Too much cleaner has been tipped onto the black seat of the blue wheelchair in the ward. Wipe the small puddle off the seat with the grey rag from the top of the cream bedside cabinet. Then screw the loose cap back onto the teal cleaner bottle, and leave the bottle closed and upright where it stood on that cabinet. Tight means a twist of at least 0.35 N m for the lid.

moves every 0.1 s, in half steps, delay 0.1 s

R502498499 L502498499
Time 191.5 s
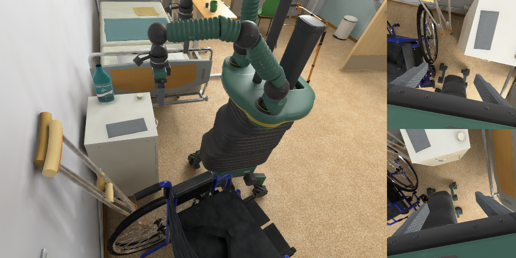C547 R498646530500600500476500597110e574567550 L476658442500600500476500597110e554587450

B503499500
B512495500
B523490500
B534486500
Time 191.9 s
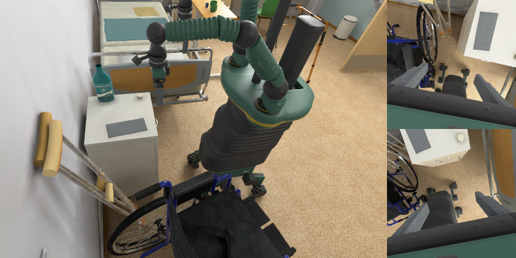C547 R494645530499600500476500597110e568567550 L472658442499600500476500597110e548587451

L491502507 B543482500
B550479500
R500498506 B555478500
B558477500
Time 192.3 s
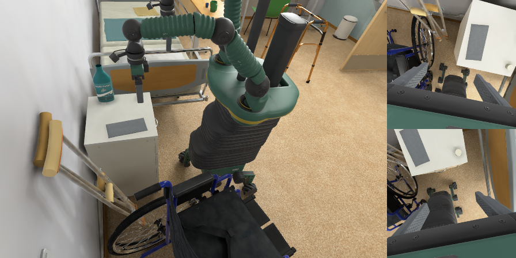C547 R473646534500600500476500597110e551567553 L451659446500600500477500597110e532587454

B558477500
B556477500
B551479500
B544482500
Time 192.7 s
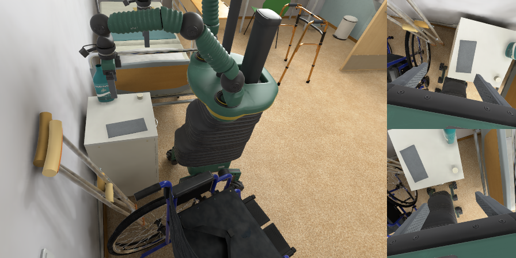C547 R446646538500600500476500597110e525567557 L423659450500600500476500597110e505587457

B536485500
B526489500
B515494500
hold
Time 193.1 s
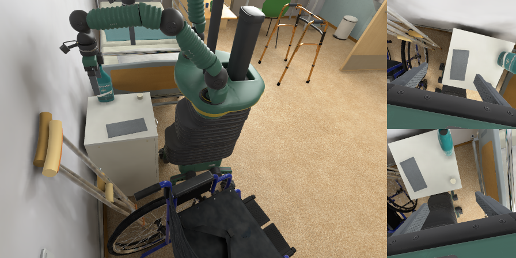C547 R429646541501600500476500597110e506567560 L407659453501600500477500597110e486587460

hold
hold
hold
hold
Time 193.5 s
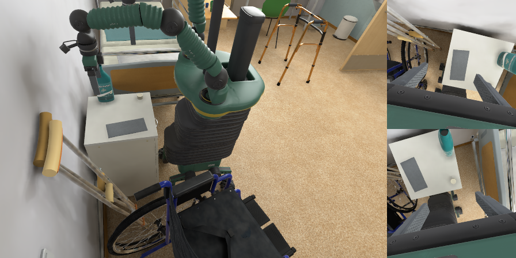C547 R431645540500600500476500597110e506567560 L409658452500600500476500597110e486586460

hold
hold
hold
hold
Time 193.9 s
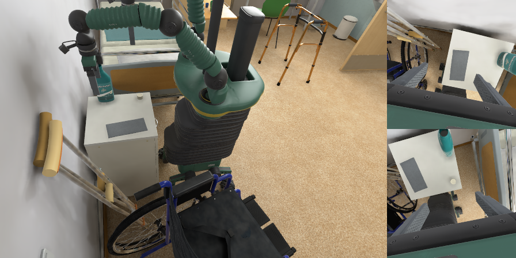C547 R430646541500600500476500597110e506567560 L408659453500600500477500597110e486587460

hold
hold
R502504499e498508499 L502504499e498510499
R502520501e498522499 L502520501e498524499
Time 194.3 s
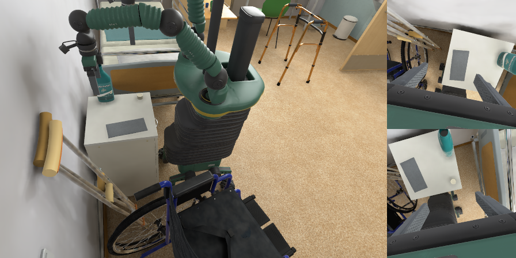C547 R430646541500600500476500597110e506567560 L408659452500600500477500597110e486587460

R502536501e496536499 L502536501e498538501
R502546499e496542499 L502546499e498544501
R502548499e496544499 L502548499e498544501
R504542499e498542499 L502542499e498544499
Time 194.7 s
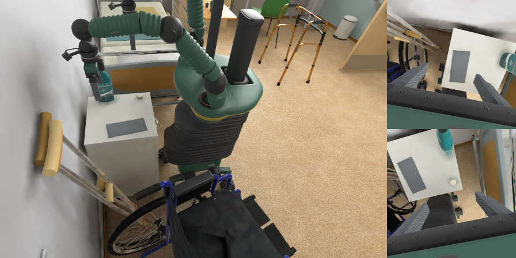C547 R430655541500600500476500597110e505574560 L408667453500600500476500597110e486593460

R504534499e498542499 L502534499e498544499
R502522501e498540501 L504522499e498540501
hold
R502498499
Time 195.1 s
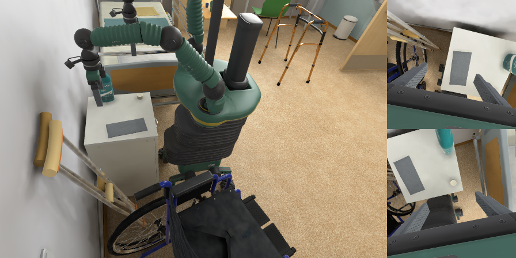C547 R430662541500600500476500597110e506583560 L408674452500600500476500597110e486603460

L502496501
hold
hold
L511510509500510500462
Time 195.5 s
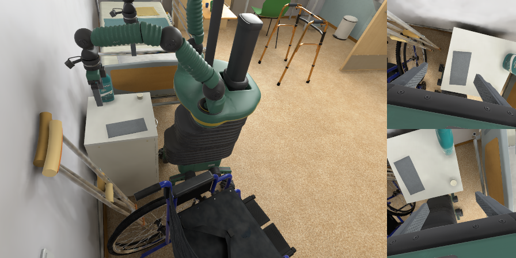C547 R430661540500600500476500597110e506583560 L408674452500600500477500597110e486602461

L520524519500522500500
L527534528500530500500
L530538533500536500500
L533542536500538500500
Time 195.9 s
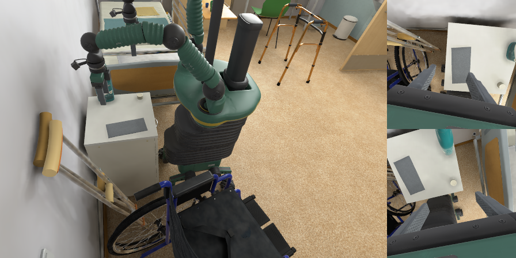C547 R430661540500600500476500597110e506583560 L413681458500600500497500600072e490599462

L533544534500538500500
L533542534500538500500
L533542534500538500500
L533542536500538500500
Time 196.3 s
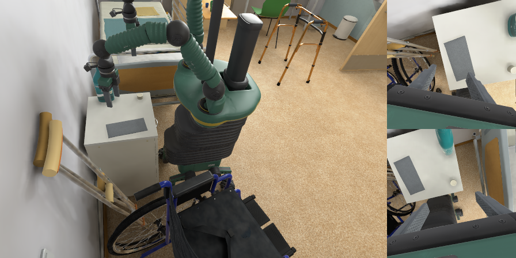C547 R430661540500600500476500597110e506583560 L419691465500600500525500597072e493597463

L533544534500538500500
L533544534502538499500
L533544534502538499500
L530544531501538502500
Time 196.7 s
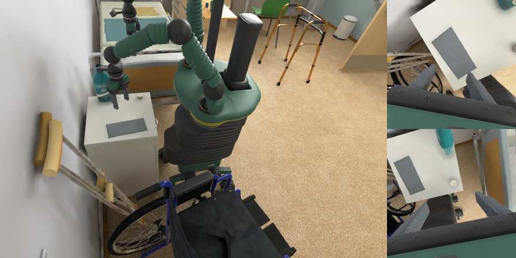C547 R430661541500600500476500597110e506583560 L425700472501600500548500587072e494596464

L526546526501538502500
L521550521500538500500
L515554516500538500500
L512556511500538500500
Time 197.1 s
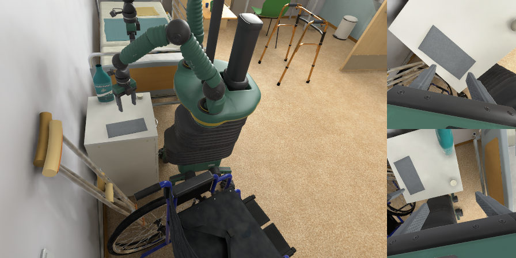C547 R430661541500600500476500597110e506583560 L430713478500600500574500568072e491598464

L507558504500538500500
L504560501500536500500
L502560501501536502500
L502550499501530502500
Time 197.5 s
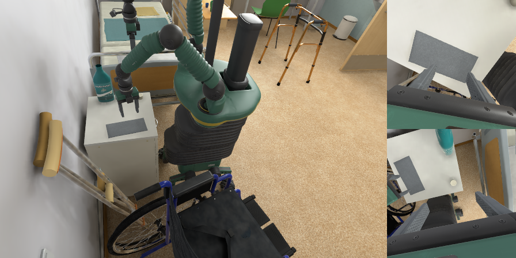C547 R430661541500600500476500597110e506583560 L431724478500600500588500548072e487602464

L502536499500522500500
L502518499500512500500
hold
hold
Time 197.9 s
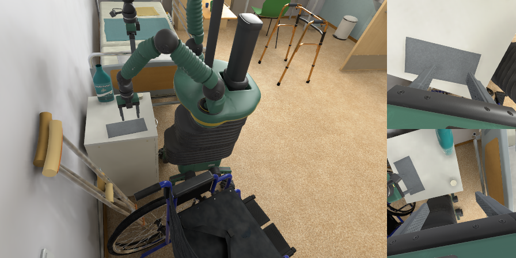C547 R430661540500600500476500597110e506583560 L431732478500600500594500535072e482606463

hold
hold
hold
L502494499
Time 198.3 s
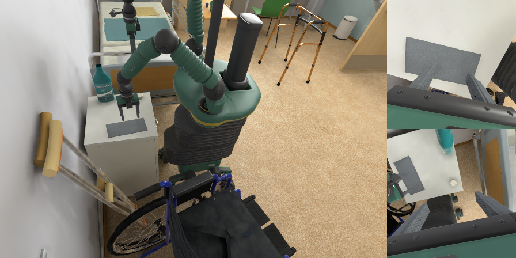C547 R430661541500600500476500597110e506583560 L431731478500600500594500535072e482606462

L504494499
hold
hold
hold
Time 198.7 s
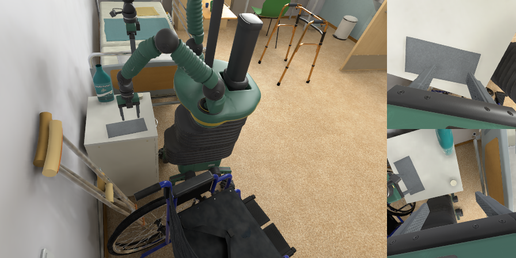C547 R430661541500600500476500597110e506583560 L431731478500600500594500535072e482606462

L515524502
L530552504500502500500
L532560503
L526554503
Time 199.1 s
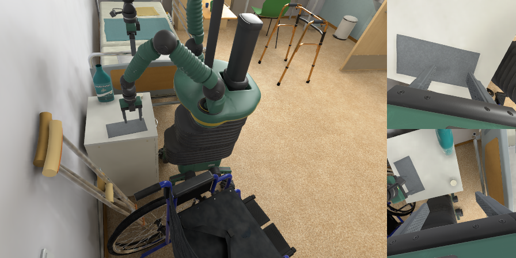C547 R430661541500600500476500597110e506583560 L435738479500600500594500534072e481608463

L515546502
L508538500
L502520499
hold
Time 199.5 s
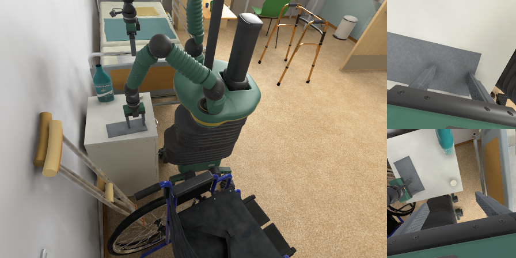C547 R430661541500600500476500597110e506583560 L437747479500600500594500534072e476613465

L502506499
hold
L502506499501500502460
L502506499501500502490
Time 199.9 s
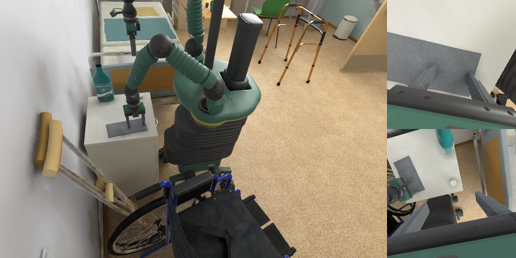C547 R430661541500600500476500597110e505583560 L437747479500600500594500534072e476613465

L502506499500500500490
L502506499500500500490
hold
L502506499501500502490
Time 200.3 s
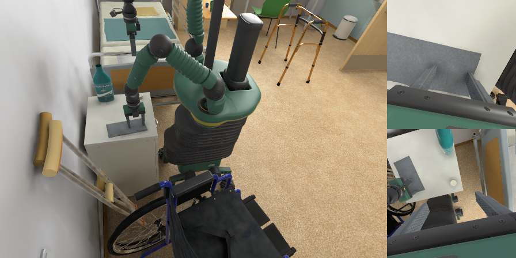C547 R430661541500600500476500597110e505583560 L437747479500600500594500534063e476613465

L499506498500500500490
L499506498500500500490
L499506498501500502490
L502506499501500502490
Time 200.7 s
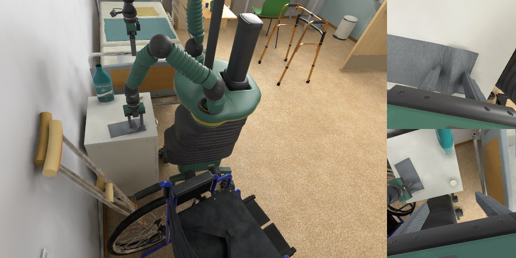C547 R430661541500600500476500597110e505583560 L437747479500600500594500534046e476613465

L502506499500500500490
L499506498500500500490
L499506498500500500490
L499506498501500502490
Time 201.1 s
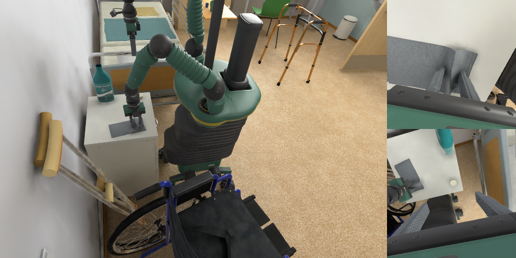C547 R430661541500600500476500597110e505583560 L437747479501600500594500534028e476613465

L501506498501500502490
L501506498500498500490
L499506498500498500491
L499506498500500500492
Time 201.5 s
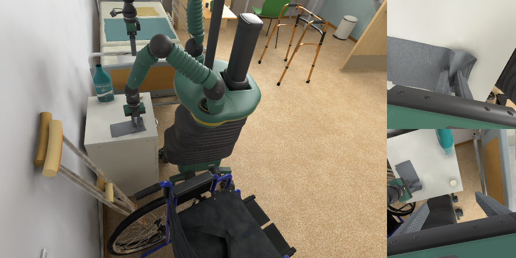C547 R431661541500600500476500597110e505583560 L438747479500600500594500534012e476613465

L499506498501500502494
hold
hold
hold
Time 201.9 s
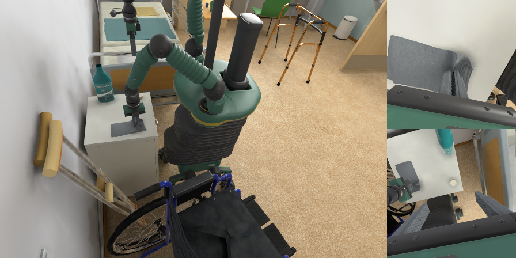C547 R430661541500600500476500597110e505583560 L437747479500600500594500534004e476613465

hold
hold
hold
hold
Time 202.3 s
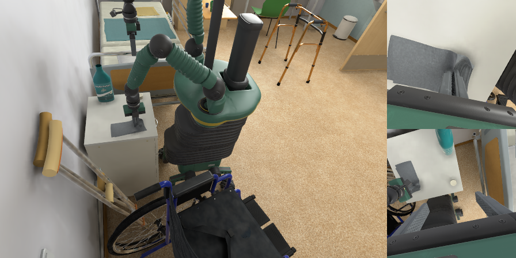C547 R430661541500600500476500597110e505583560 L437747479500600500594500534004e476613465

hold
hold
hold
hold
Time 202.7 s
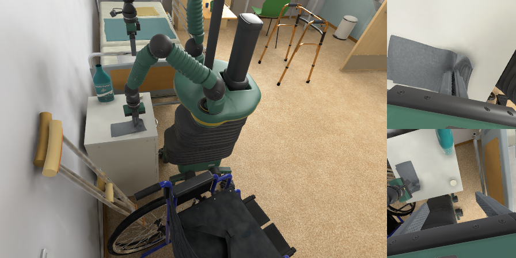C547 R430661541500600500476500597110e505583560 L437747479500600500594500534004e476613465

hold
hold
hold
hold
